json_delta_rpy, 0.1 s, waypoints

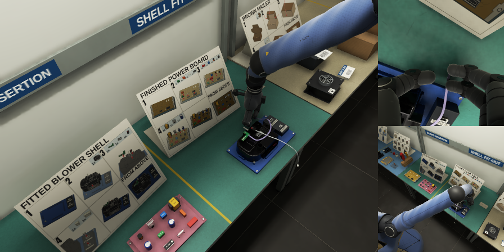R 653 -755 819, 0 0 -100, 0 -100 0, 18, tips 0 -21 158, 15 20 160, -15 19 160. Base. Camera 481 75 1804, 32 -54 -78, -90 -43 -7

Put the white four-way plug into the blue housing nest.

{"arm": {"position": {"x": 0.8, "y": -1.8, "z": 2.1}, "rotation": {"roll": 0.1, "pitch": 0.1, "yaw": -2.0}, "thumb": {"thumb_x": 0.0, "thumb_y": 1.1, "thumb_z": -0.6}, "index": {"index_x": 0.0, "index_y": 0.1, "index_z": -0.1}, "middle": {"middle_x": 0.0, "middle_y": 0.1, "middle_z": -0.1}}, "base": {"forward": -0.3, "left": 0.0, "turn_left": 0.0}}
